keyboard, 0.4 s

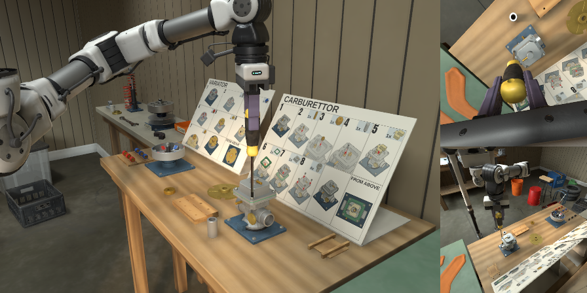R 60 185 713, 1 100 1, -10 -1 99, 31. Base. Camera 462, -1 32 95, 100 3 0

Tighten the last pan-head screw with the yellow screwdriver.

> d1 r6 q8 x9
